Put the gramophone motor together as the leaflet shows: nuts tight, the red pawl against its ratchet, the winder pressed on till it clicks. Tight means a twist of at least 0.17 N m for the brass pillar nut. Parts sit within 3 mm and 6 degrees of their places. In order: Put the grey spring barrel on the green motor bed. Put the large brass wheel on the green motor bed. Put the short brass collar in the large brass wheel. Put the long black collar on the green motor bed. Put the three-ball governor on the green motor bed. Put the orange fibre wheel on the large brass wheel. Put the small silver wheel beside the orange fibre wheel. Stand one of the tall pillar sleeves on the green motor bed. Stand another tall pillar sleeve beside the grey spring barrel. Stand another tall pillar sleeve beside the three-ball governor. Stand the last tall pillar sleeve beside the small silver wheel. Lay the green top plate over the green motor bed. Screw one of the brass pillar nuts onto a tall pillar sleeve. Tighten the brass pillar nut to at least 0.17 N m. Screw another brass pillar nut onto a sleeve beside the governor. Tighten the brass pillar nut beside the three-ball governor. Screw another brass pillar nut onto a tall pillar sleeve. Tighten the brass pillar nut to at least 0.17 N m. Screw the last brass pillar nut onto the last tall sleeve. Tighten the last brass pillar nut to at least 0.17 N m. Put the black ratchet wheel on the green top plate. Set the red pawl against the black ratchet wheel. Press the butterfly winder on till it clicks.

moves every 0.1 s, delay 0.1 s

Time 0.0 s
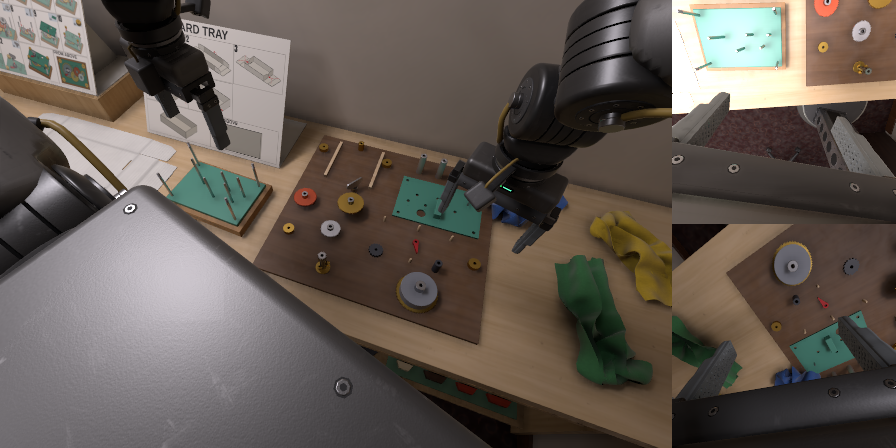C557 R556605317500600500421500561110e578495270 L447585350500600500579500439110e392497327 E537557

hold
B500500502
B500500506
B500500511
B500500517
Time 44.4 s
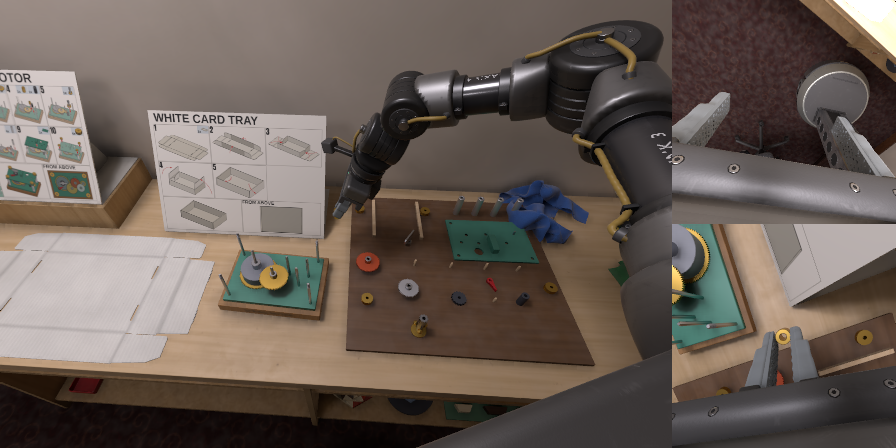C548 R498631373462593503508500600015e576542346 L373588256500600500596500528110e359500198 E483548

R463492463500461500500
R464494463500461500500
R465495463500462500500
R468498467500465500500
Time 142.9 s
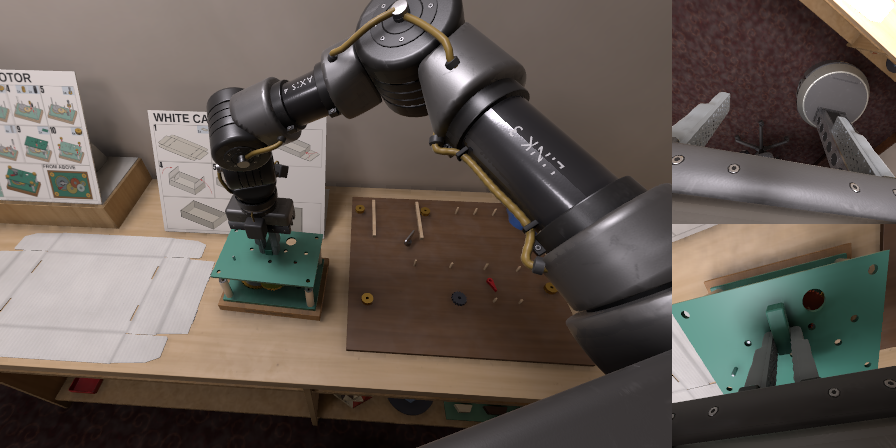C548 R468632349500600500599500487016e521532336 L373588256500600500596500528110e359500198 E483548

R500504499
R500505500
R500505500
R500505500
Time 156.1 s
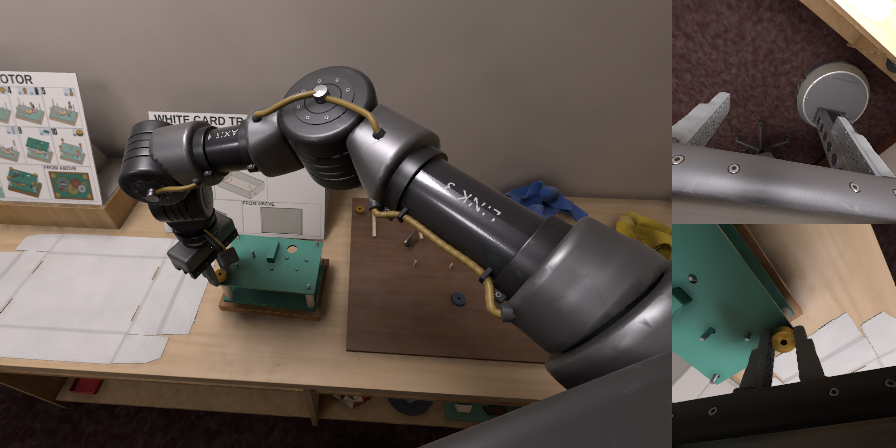C548 R444636337500600500434500425022e501548326 L373588256500600500596500528110e359499198 E483548

R501500500499516500500
hold
R501500500500500500500
hold
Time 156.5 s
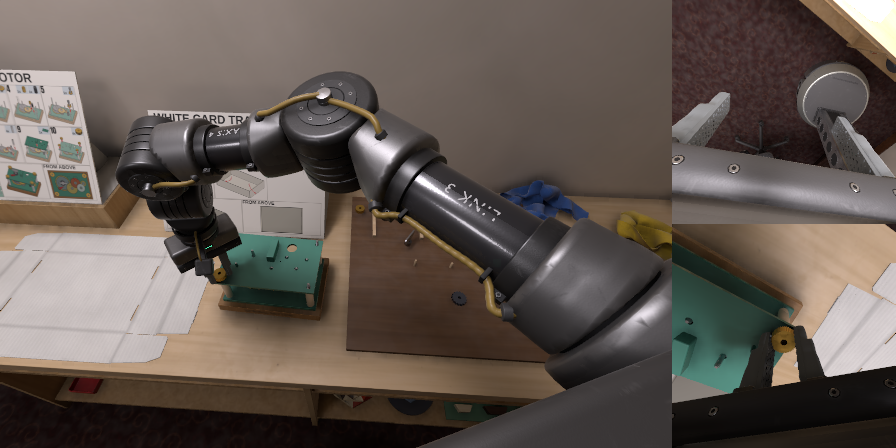C548 R444636337500600500418500442022e501550327 L373588256500600500596500528110e359499198 E483548

hold
R501500499500500500510
hold
hold
R500500500
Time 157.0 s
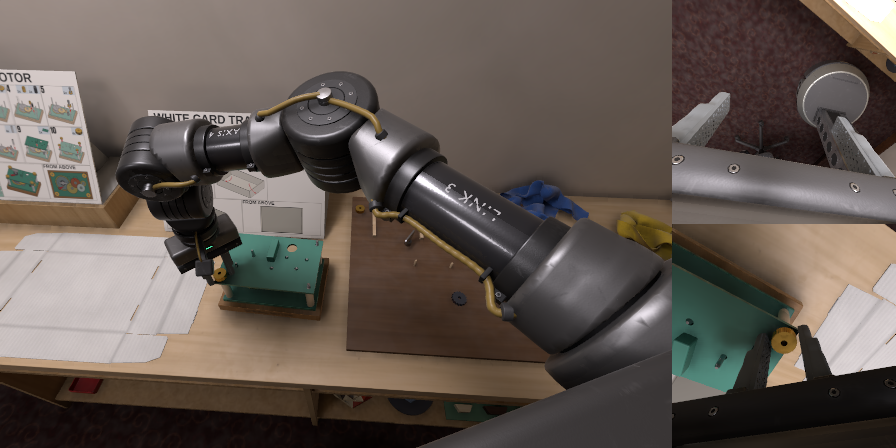C548 R444636337500600500418500442032e501550327 L373588256500600500596500528110e359499198 E483548

R499500500500487500500
R499500500500465500500
R500499500500449500500e497485496
R501500500500443500500
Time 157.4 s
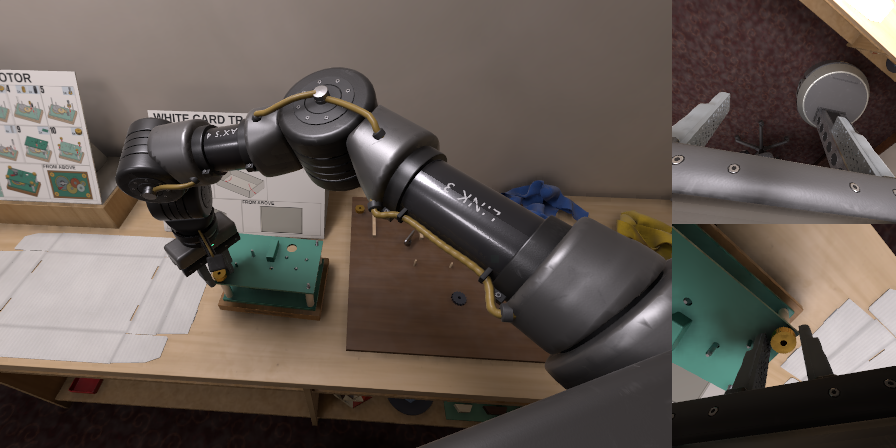C548 R444637337500600500448500415032e501547326 L373588256500600500596500528110e359500198 E483548

R501499500500441500500
R501500500500441500500
R500500500500442500500
R500500500500442500500e499495498
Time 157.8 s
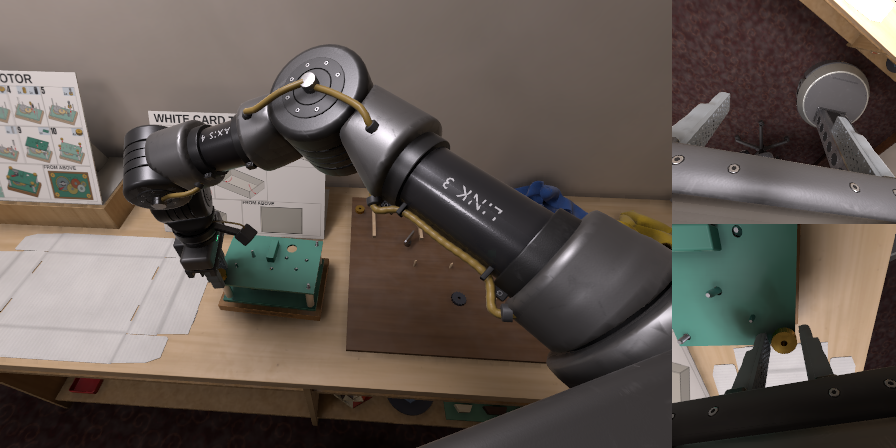C548 R444637337500600500528500404032e499542324 L373588256500600500596500528110e359500198 E483548

R500500500500441500500e500501500
R500499500500441500500e501501501
R500499500500442500500e501500501
R501500500500442500500e500500500
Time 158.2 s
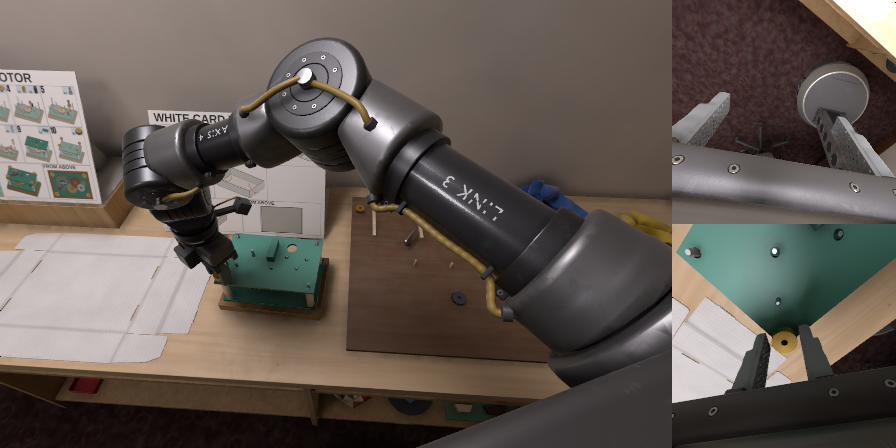C548 R444636337500600500590500456032e499541324 L373588256500600500596500528110e359499198 E483548

R501500500500441500500e501500501
R500500500500441500500e501499501
R500500500500441500500e500499500
R500500500500442500500e501501501
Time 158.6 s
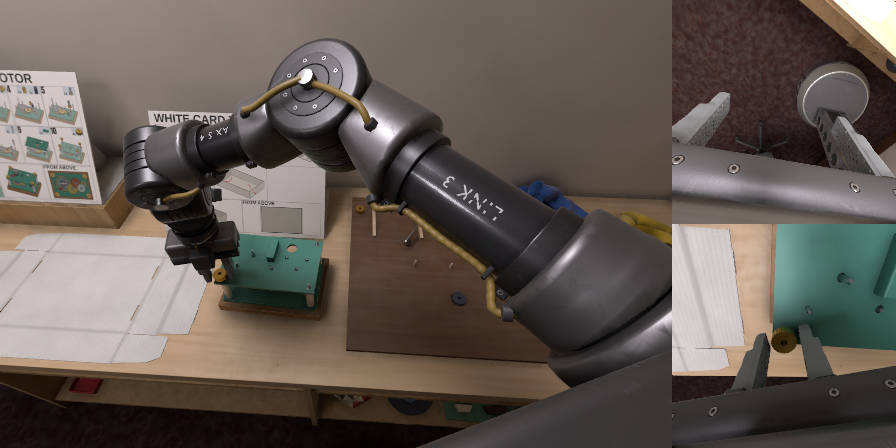C548 R444637337500600500593500537032e499541324 L373588256500600500596500528110e359500198 E483548

R500500500500442500500
R500500500500442500500e500500500
R500499500500442501500e501501501
R500500500500441501500e502502502
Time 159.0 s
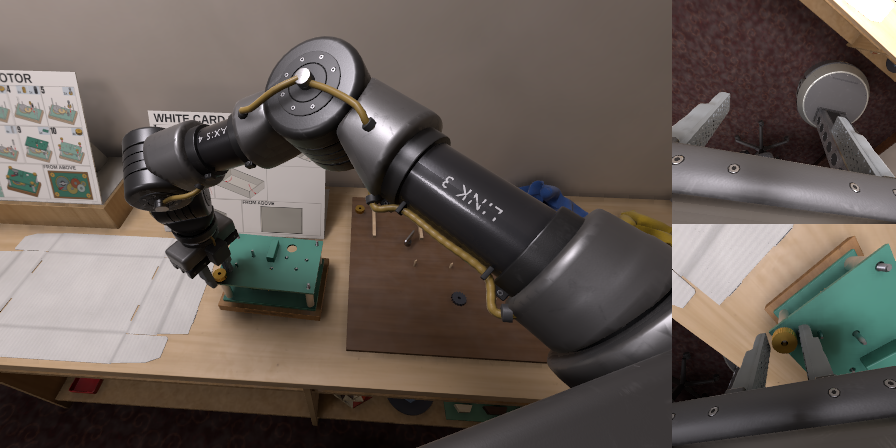C548 R444636337500600500536500593032e500541324 L373588256500600500596500528110e359500198 E483548

R501500500500441500500e500500500
R500500500500441500500e499499499
R500500500500441500500e500500500
R500500500500441500500e500500500
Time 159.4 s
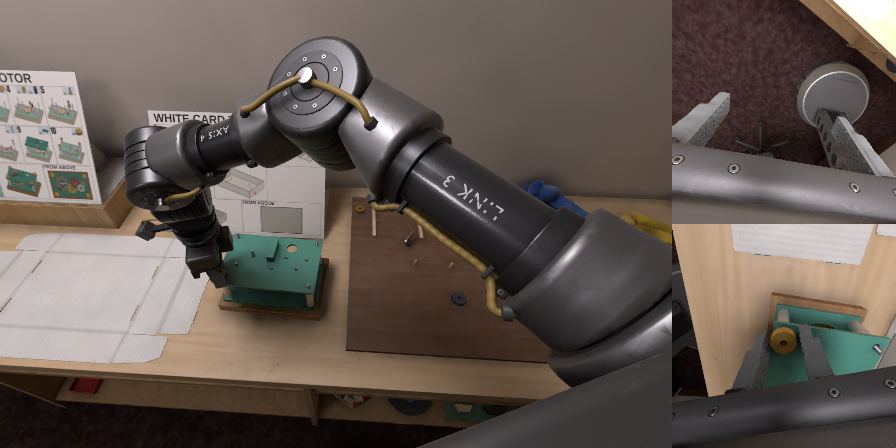C548 R444637337500600500455500589032e500541324 L373588256500600500596500528110e359500198 E483548

R500500500500441500500e500500500
R500500500500441500500
R501499500500454500500
R501499500500476500500
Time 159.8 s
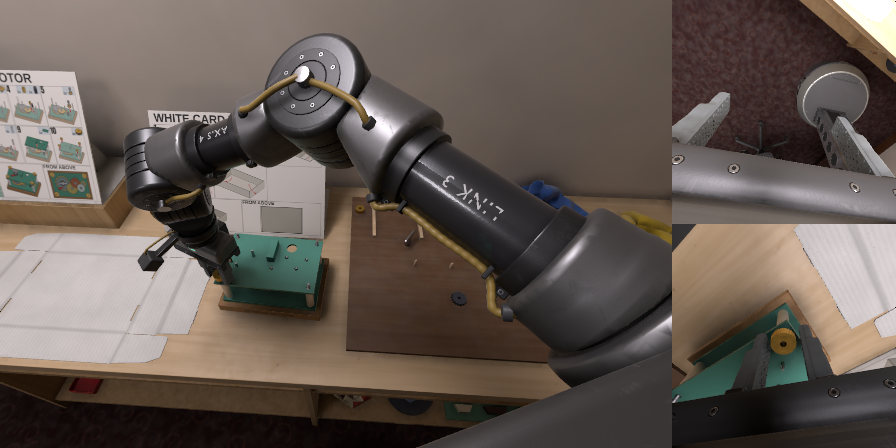C548 R444636337500600500405500532032e499539323 L373588256500600500596500528110e359500198 E483548

hold
hold
hold
hold
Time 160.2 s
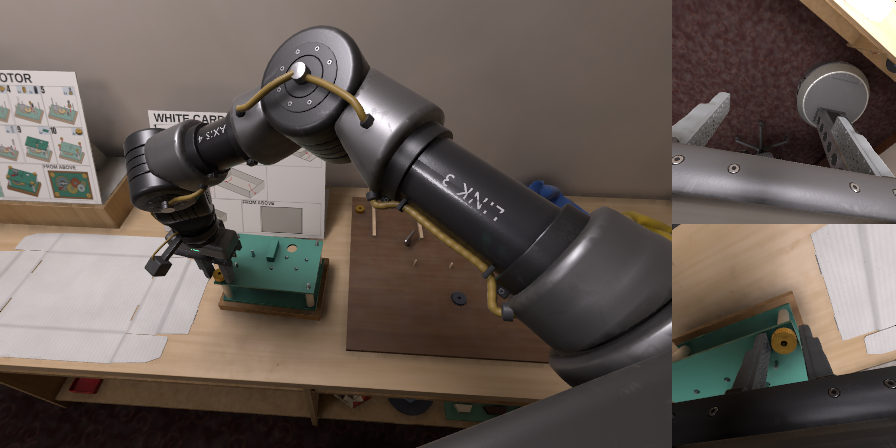C548 R444636337500600500404500526032e499538323 L373588256500600500596500528110e359500198 E483548

R500500500500500500486
hold
hold
hold
R500500500500504500500
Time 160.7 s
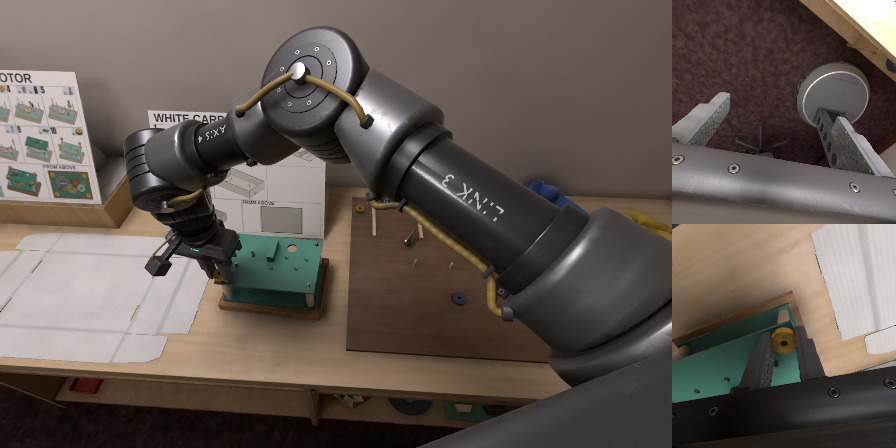C548 R444636337500600500403500526023e499539323 L373588256500600500596500528110e359500198 E483548

R500500500500523500494
R500500500500544500500
R500500500500555500500
R500500500500558500500
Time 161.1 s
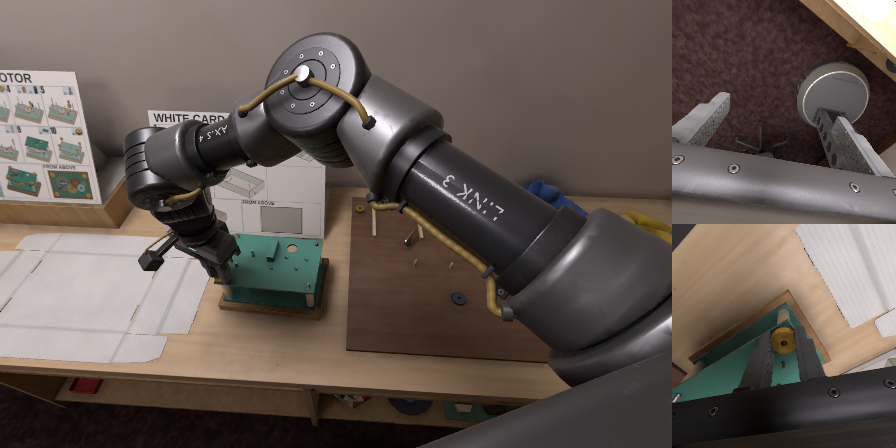C548 R444636337500600500422500562023e500542325 L373588256500600500596500528110e359500198 E483548

R500500500500559500500
R500500500500558500500
R500500500500558500500
R500500500500559500500e501505502
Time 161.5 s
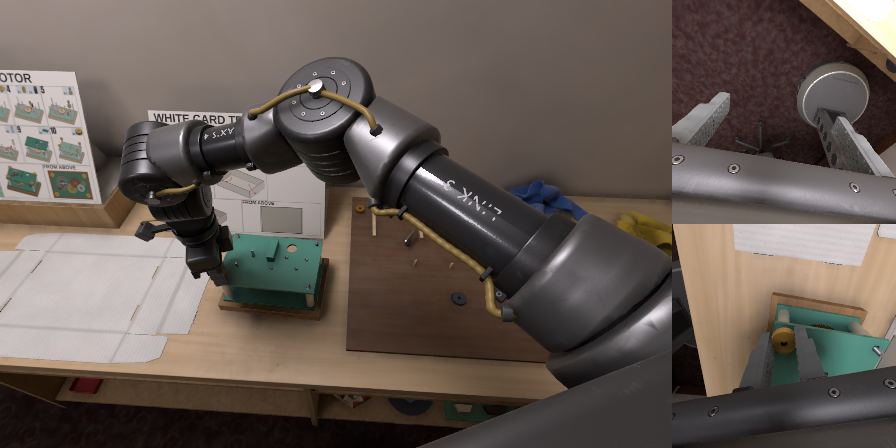C548 R444637337500600500493500600023e501548326 L373588256500600500596500528110e359500198 E483548

R500500500500558500500e500499501
R500500500500558500500e500498501
R500500500500558500500e500500500
R500500500500559500500e500500500
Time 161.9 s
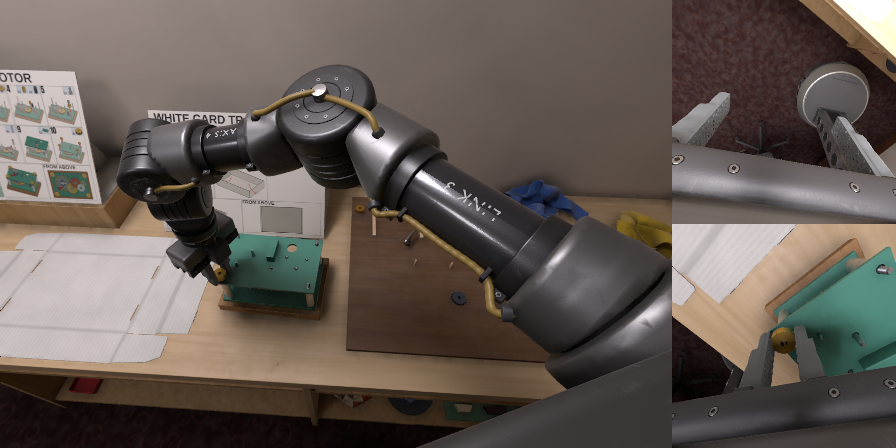C548 R444637337500600500569500573023e501548326 L373588256500600500596500528110e359499198 E483548

R500500500500559500500e500500500
R500500500500558500500e500499500
R500500500500558500500e500500500
R500500500500558500500e500500500
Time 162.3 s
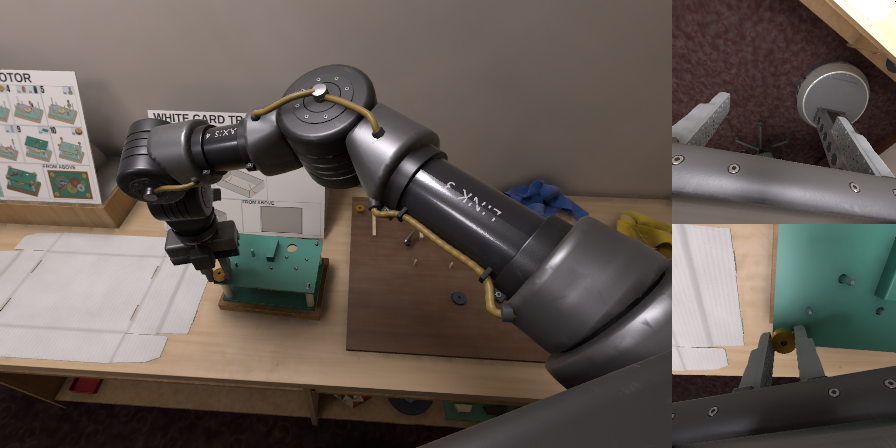C548 R444636337500600500600500499023e501548326 L373588256500600500596500528110e359499198 E483548

R500500500500558500500e500499501
R500500500500558500500e500500500
R500500500500558500500e500500500
R500500500500558500500e500500500
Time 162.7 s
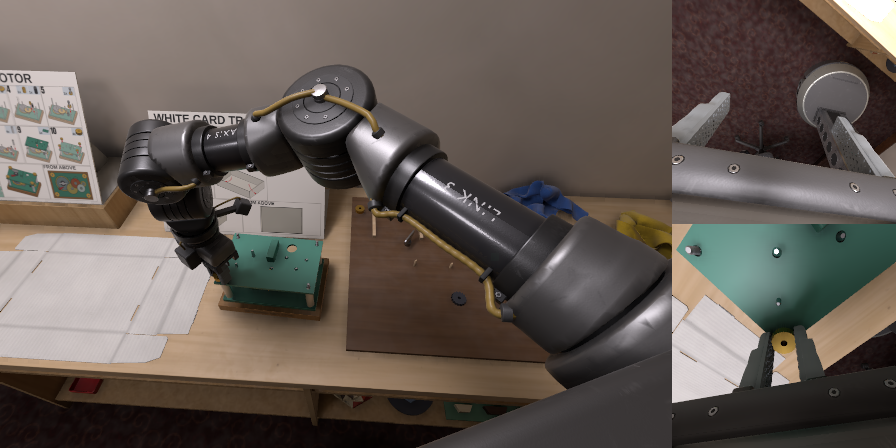C548 R444637337500600500567500426023e501548326 L373588256500600500596500528110e359500198 E483548

R500500500500558500500e500499501
R500500500500558500500e500500500
R500500500500559500500e500500500
R500500500500559500500e500500500
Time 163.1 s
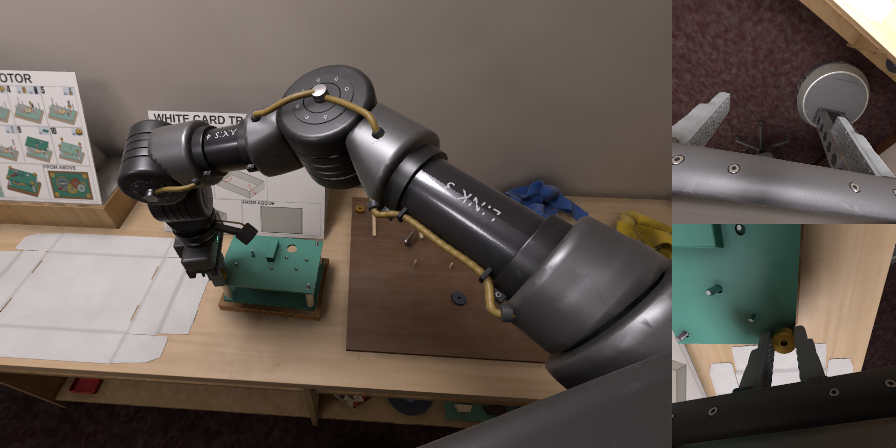C548 R444637337500600500490500400023e501548326 L373588256500600500596500528110e359500198 E483548

R500500500500558500500
R500500500500554500500
R500500500500535500500e500505501
R500500500499514500500
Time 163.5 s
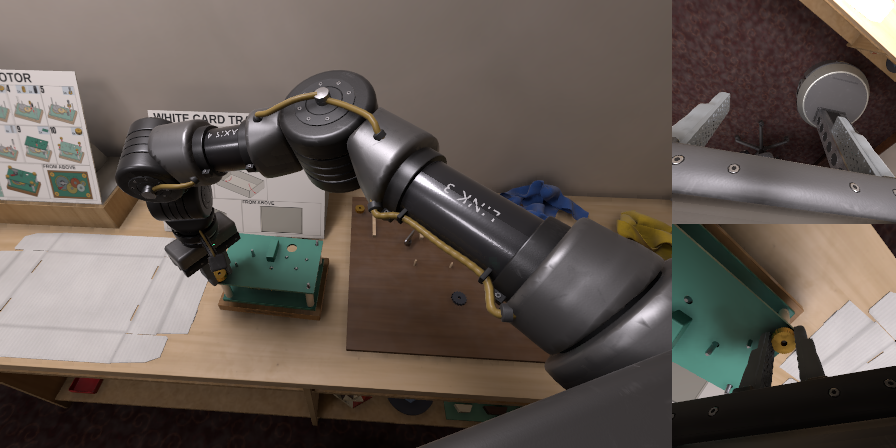C548 R444636337500600500423500436023e501550326 L373588256500600500596500528110e359499198 E483548

hold
hold
hold
R500500500500500500510
R500500500500500500509
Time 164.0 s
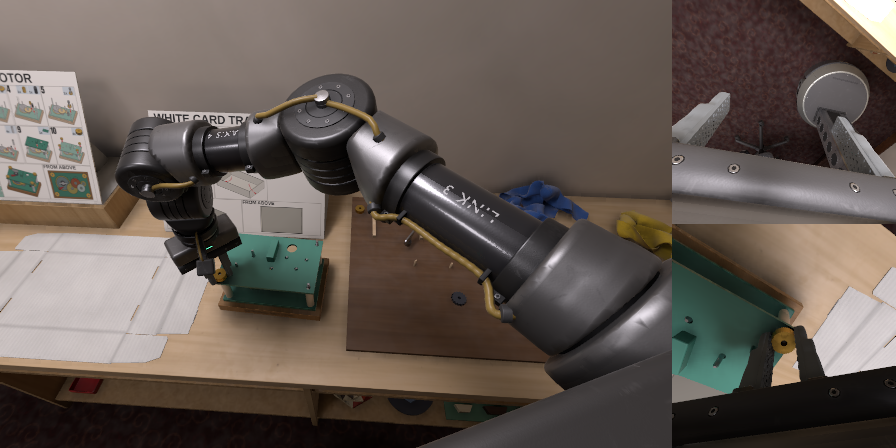C548 R444637337500600499420500440023e501550326 L373588256500600500596500528110e359499198 E483548

hold
hold
R501500500500488500500
R501500500500466500500
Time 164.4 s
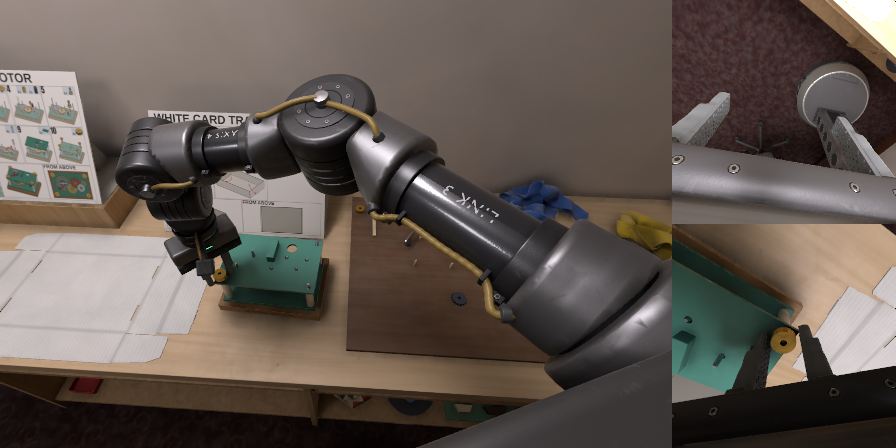C548 R444637337500600499421500439032e501550326 L373588256500600500596500528110e359500198 E483548

R500500500500449500500
R500500500500442501500
R500500500500442501500e499484498
R501499500500442500500
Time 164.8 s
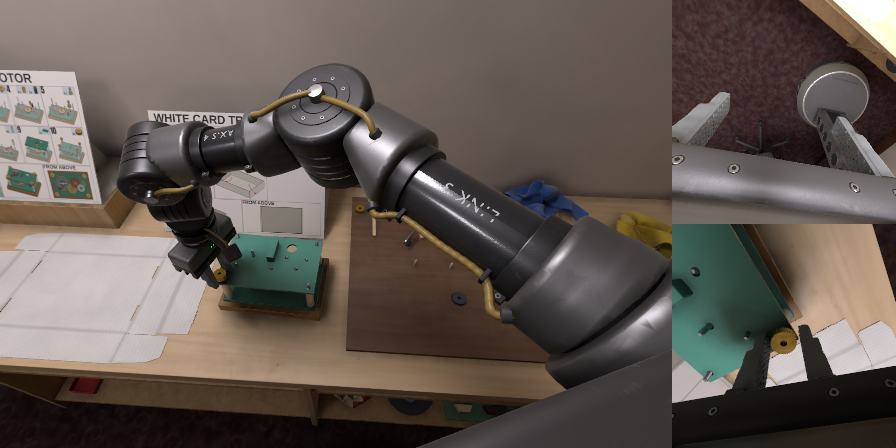C548 R444637337500600500479500402032e500545326 L373588256500600500596500528110e359499198 E483548

R500499500500441500500
R500500500500441500500e499495498
R500500500500442500500e501498500
R500500500500442500500e501501501
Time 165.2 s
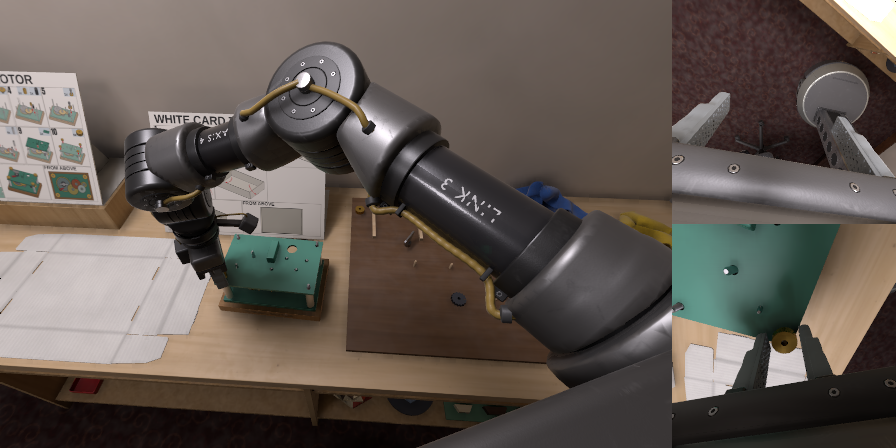C548 R444637337500600500557500418032e499542324 L373588256500600500596500528110e359500198 E483548

R500499500500442500500e501500501
R500500500500442500500e501500501
R501501500500442500500e501500501
R500500500500441500500e501500501
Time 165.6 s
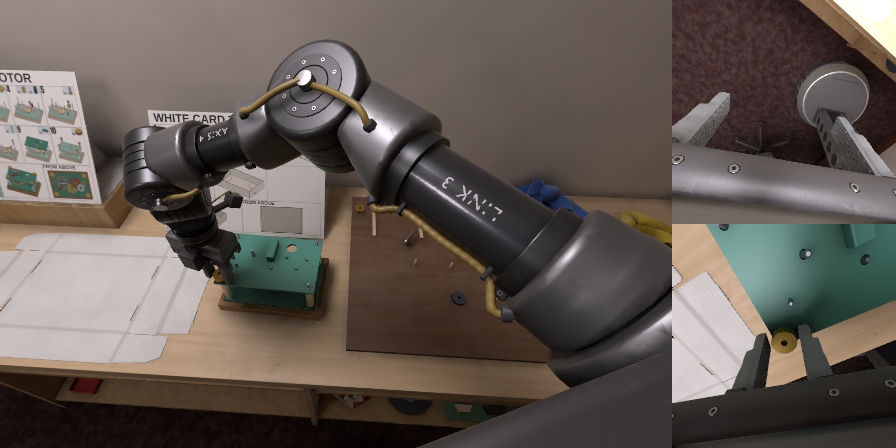C548 R444637337500600500599500486032e499541324 L373588256500600500596500528110e359499198 E483548

R500500500500442500500e501500501
R500500500500442500500e500500500
R500500500500441500500e501500501
R500500500500441500500e501500501
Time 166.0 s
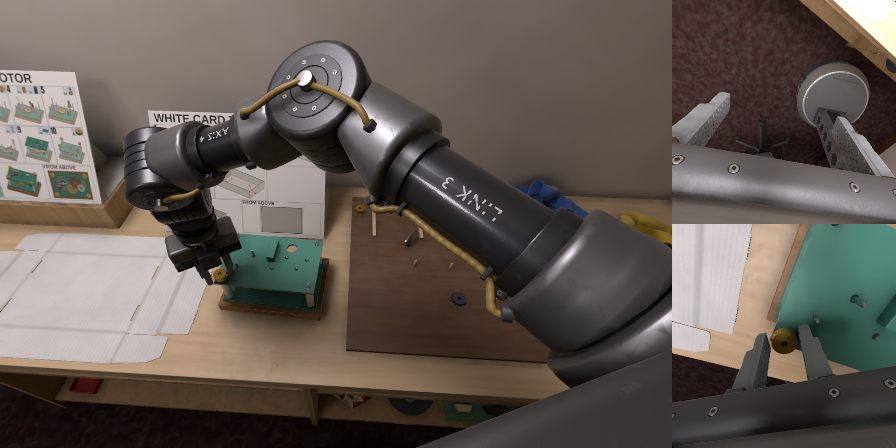C548 R444637337500600500577500563032e499542324 L373588256500600500596500528110e359500198 E483548

R500499500500442500500e501500501
R501500500500442500500e501497500
R501500500500442500500e501497500
R500500500500442500500e500500500
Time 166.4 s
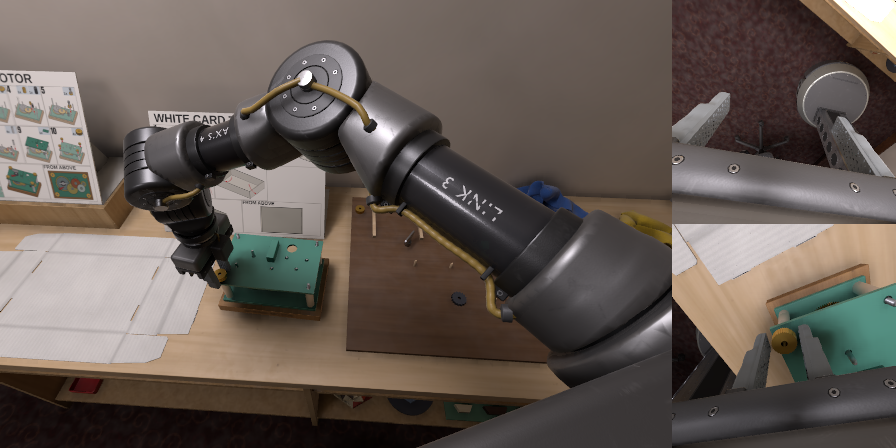C548 R444637337500600500506500600032e500541324 L373588256500600500596500528110e359499198 E483548

R500499500500442500500e501501501
R500500500499441500500e501500501
R500500500499441500500e500499500
R500499500500442500500
